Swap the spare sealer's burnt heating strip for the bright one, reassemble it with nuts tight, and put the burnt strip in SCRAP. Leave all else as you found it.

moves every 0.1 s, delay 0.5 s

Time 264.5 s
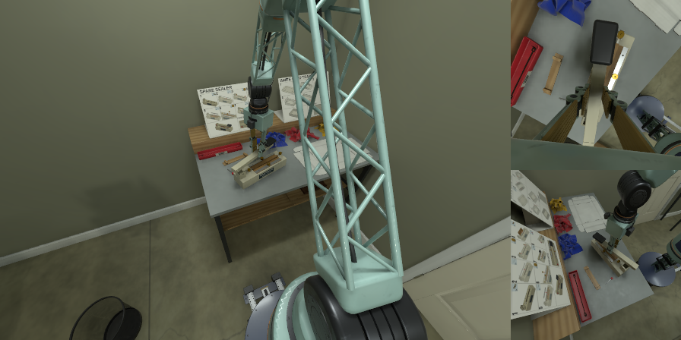C545 R508656441499600499570501428031e524480369

hold
R499499500501500500500
hold
R499500500497500499500
R499502502492500496500
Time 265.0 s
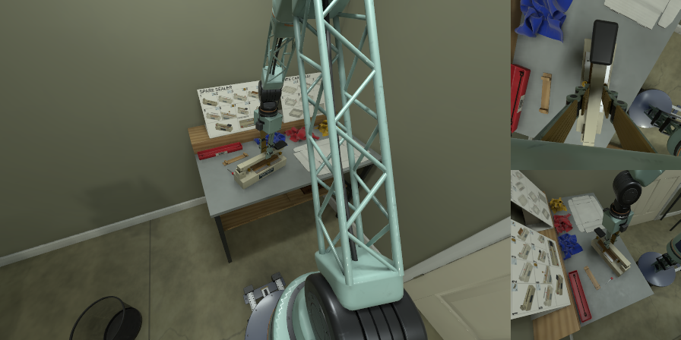C545 R515660443500600499561500421031e527482372

R499504504489500493500
R499505503492500494500
R500505501496500496500
R500503500
R499502501
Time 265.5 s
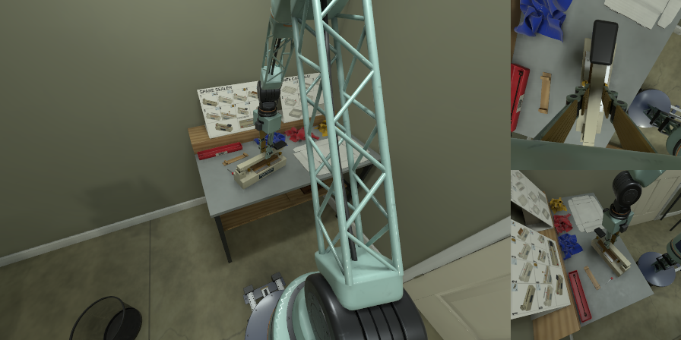C545 R515660443502600495561495421031e526484374

R499501501
R498501502
R498502502
R499503501501500500500
R501504499504501502500
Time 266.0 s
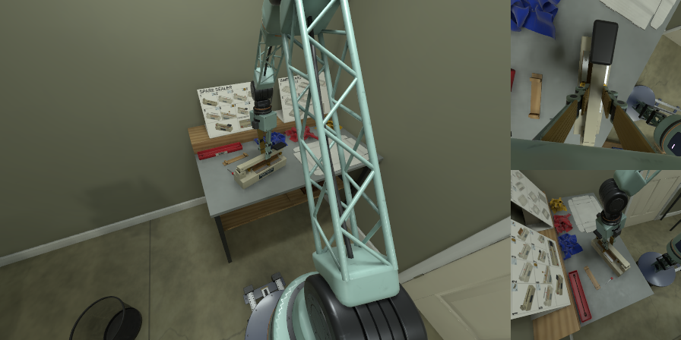C545 R514662444508599487560484422031e522490379

R502503498507501504500
R502503497508501506500
R501503497507501507500
R501503498505500505500
R500503499502500502500
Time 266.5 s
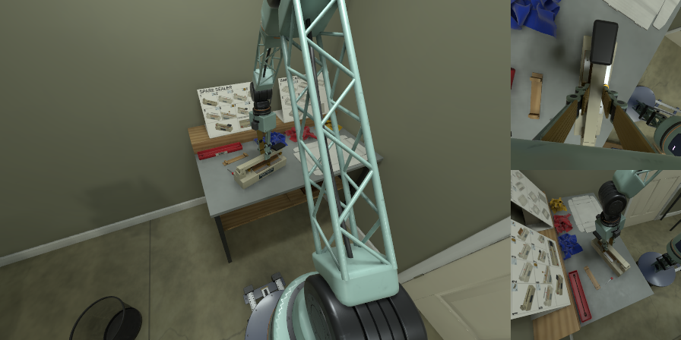C545 R514664444507599489561487422031e523490379

R499504500
R500504499
hold
R500501499
hold
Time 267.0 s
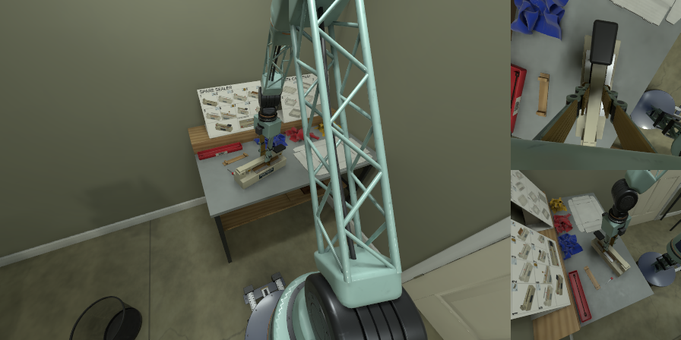C545 R515667443498600500561501421031e527486376

hold
R500501500499500501512
hold
hold
hold
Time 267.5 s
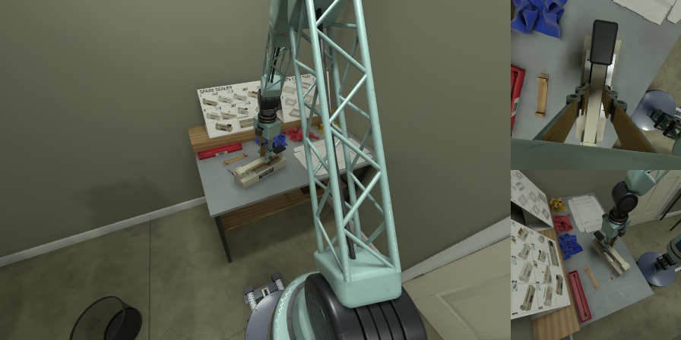C545 R514668443500600500561500421031e526487376

hold
hold
R500496500
R500491500
R498485499500499500500
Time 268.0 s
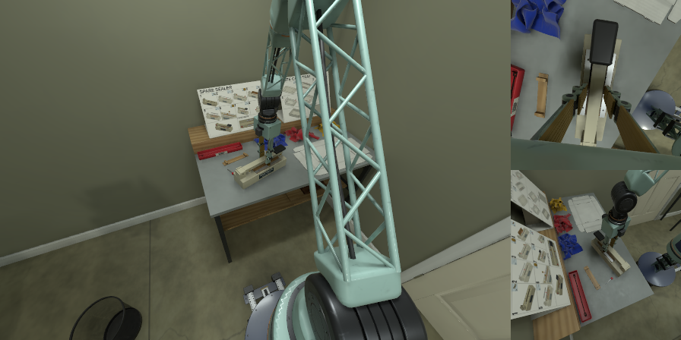C545 R514668443499600499561500421044e526487376

R495482499500496500490
R488482497499488500500
R480486495499481501500
R472492494499474501500
R467495493498469501500
R464498492498467501500
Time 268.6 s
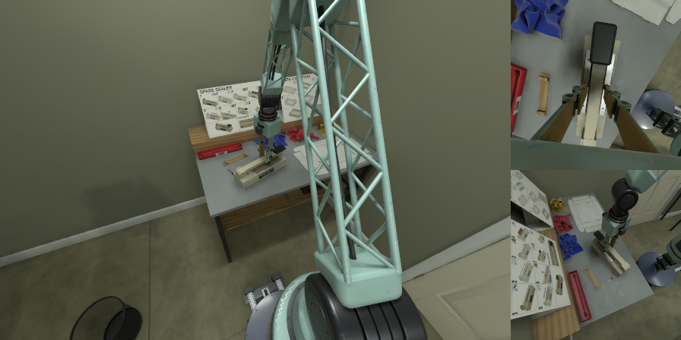C545 R514664443499600499562500422044e526484373

R465499492498466501500
R465500492498467501500
R465501492498467501500
R465504492497467500500
R465507491497467500500
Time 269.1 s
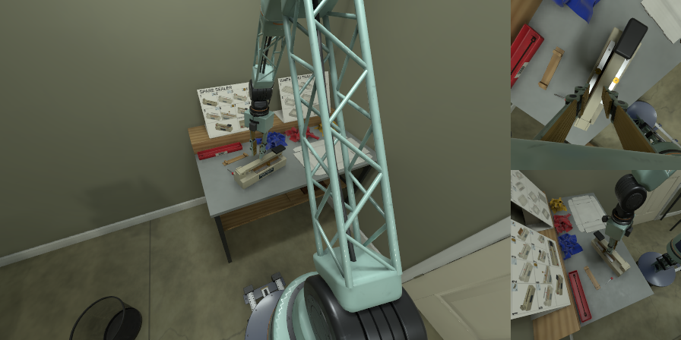C545 R500658440499600497590500456034e518482370

R465515493498468500500
R467522493499470501500
R474529494499475501500
R482532496499483500500
R491533497500491501500
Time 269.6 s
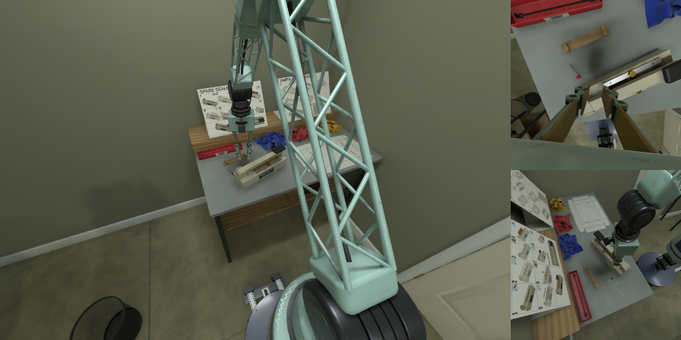C545 R481659435502600493598499519034e504486369

R497531499
R501523500
R500514500
R500506500
hold
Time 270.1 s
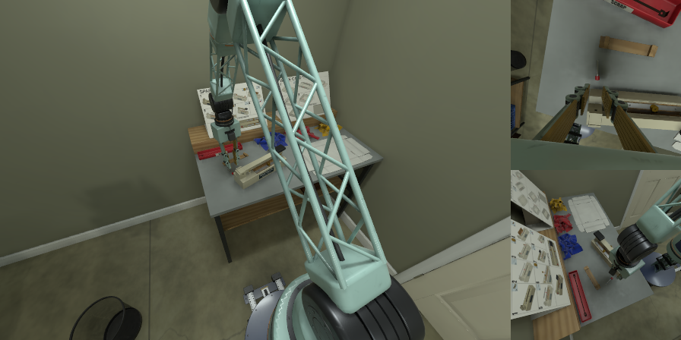C545 R467673432507599492580499560034e492496374

R500500500500500500500
hold
hold
R500494500
R500488501
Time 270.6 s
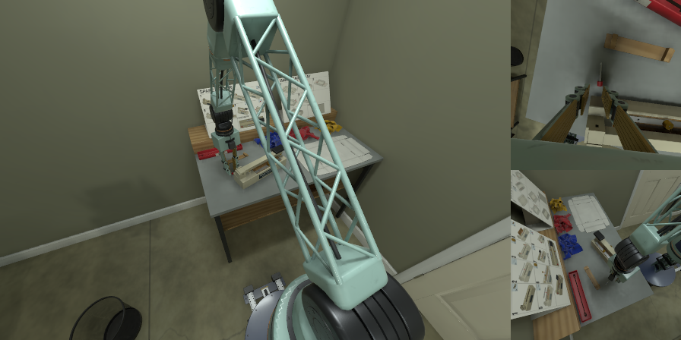C545 R467682432506600492579500561034e491500377

R500478501
R501472501500499500500
R503474501500496500500
R505484503500493500500
R505502503499493500500
R504517503499494500500
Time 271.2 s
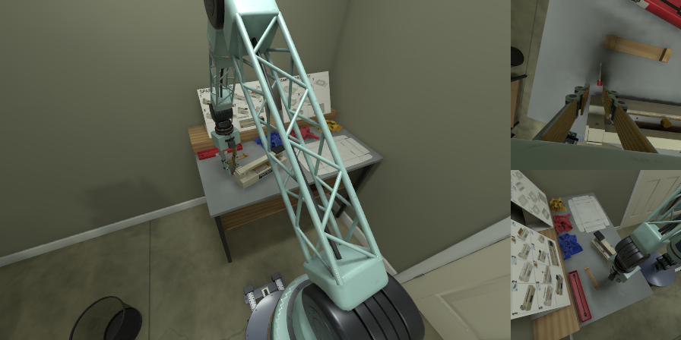C545 R467678432506600492579500561034e492497375

R502526502
R501526501
R500520500
R500513500
hold
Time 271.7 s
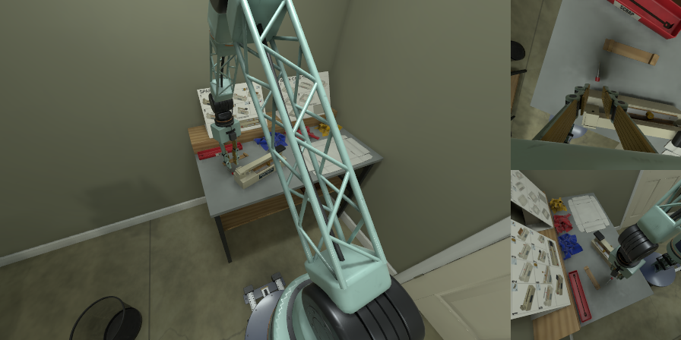C545 R469671433506600493573500568034e494495374

R500501500
hold
hold
R500504500
R500508500
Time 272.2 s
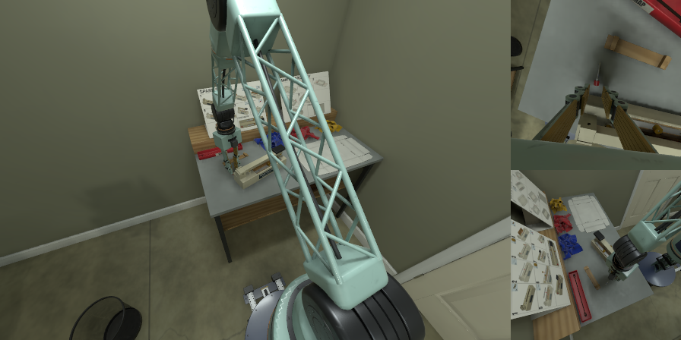C545 R469682434506600492572501569034e492501378

R500514500500501500500
R500516500
R500515500500501500500
R500510500
R500504500
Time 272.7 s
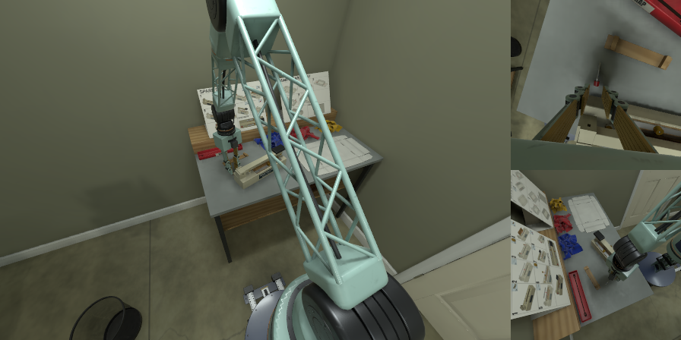C545 R469683434506600493572500569034e492502379

hold
hold
R500500500500500500475
hold
hold
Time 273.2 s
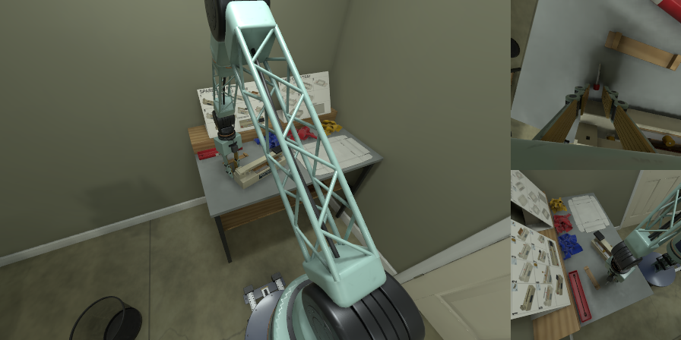C545 R469689434506600492573501568034e490506382

hold
hold
hold
hold
hold
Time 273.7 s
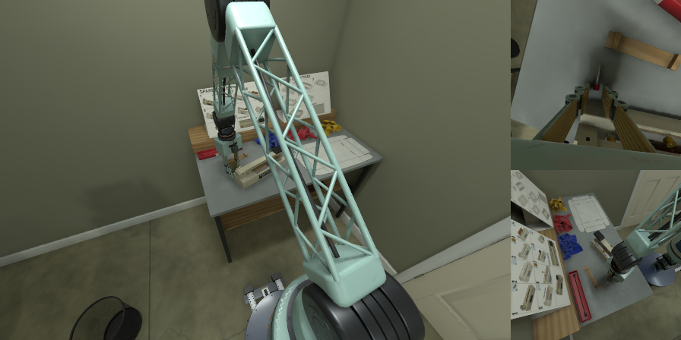C545 R469690434506600492573501568026e490506382

R500497500
R500492500
R500482499
R500472500
R500463499
R501459498
R505457493500501499500
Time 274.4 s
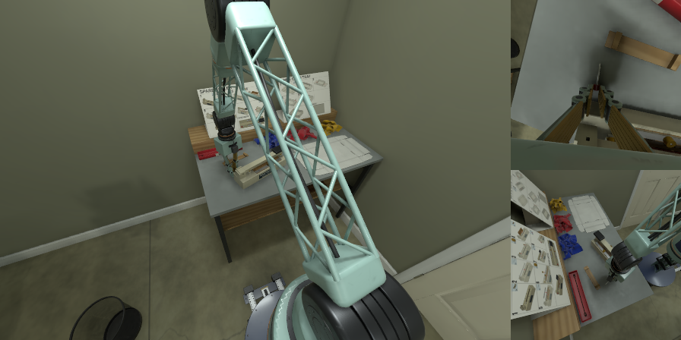C545 R469689434506600493573501568014e491505381

R511459487500501500500
R518466477500502501500
R524474469500502501500
R529485462500502501500
R532493459500503501500
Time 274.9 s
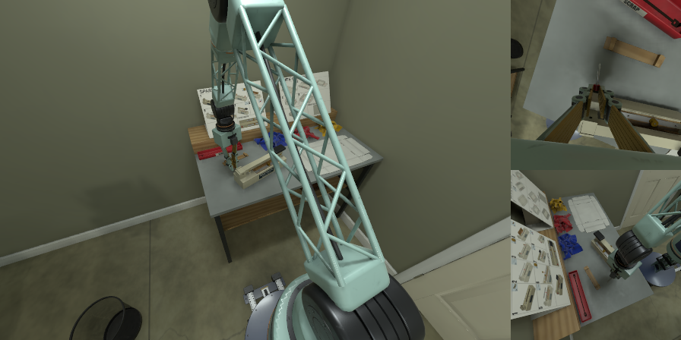C545 R470671433506600494573500568014e495491371

R533499458501503501500
R532502458501503501500
R531508460500503501500
R529513464500502500500
R520519474499502500500
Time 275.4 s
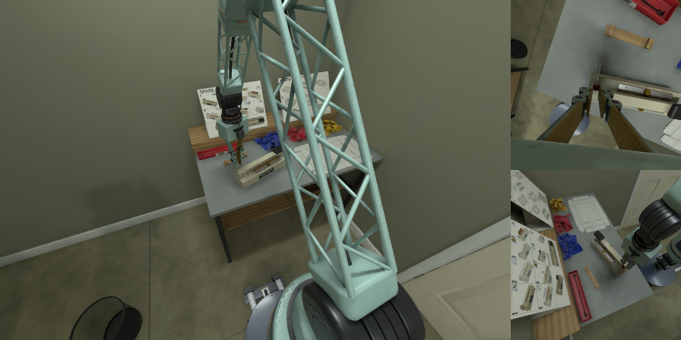C545 R482657418503600497575500566014e506474357

R510521486
R500518500499500499500
R493510508
R492504510
R495501507
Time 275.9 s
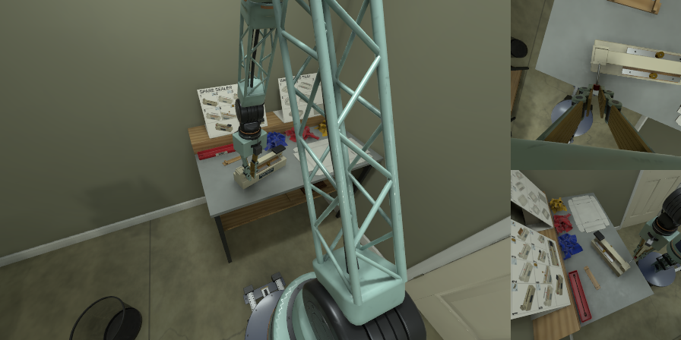C545 R498661397499600501579500562014e514469352

R497500504
hold
hold
hold
hold
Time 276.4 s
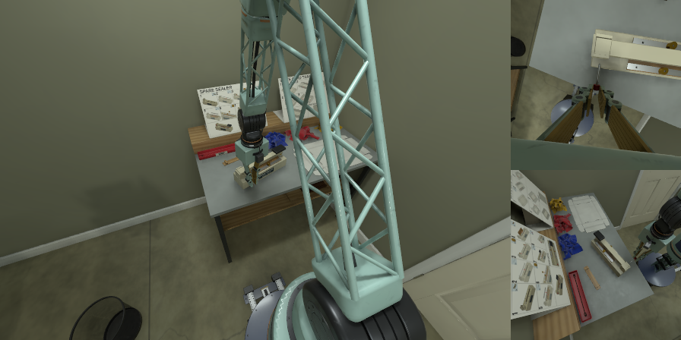C545 R497667398501600499579500561014e511473357

R499500501
R498500502
R497500504
R496500505
R496500505
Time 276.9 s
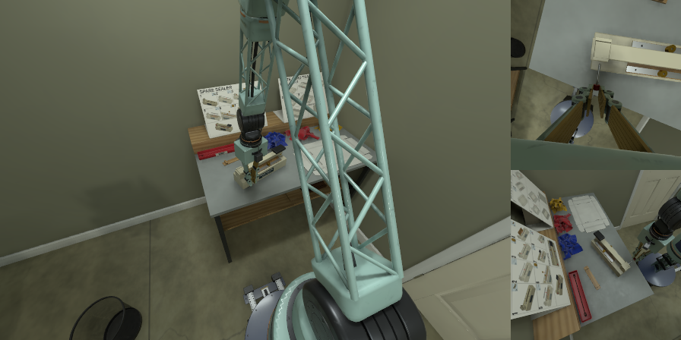C545 R497667398500600500579500561014e511473357

R496500504
R496500504
R496500505
R497500505
R497500504
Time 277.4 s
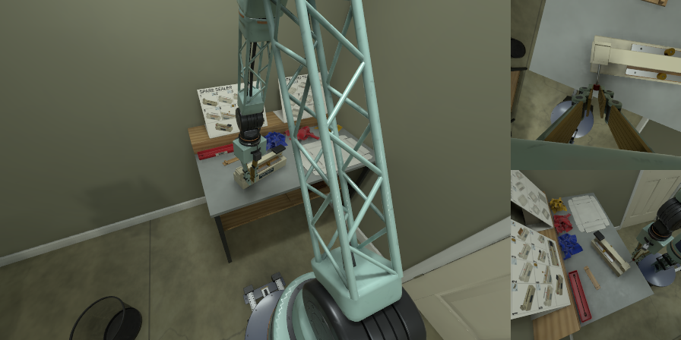C545 R495667400500600500579500561014e510474358

R496500504
R496500505
R496500505
R497500505
R497500505
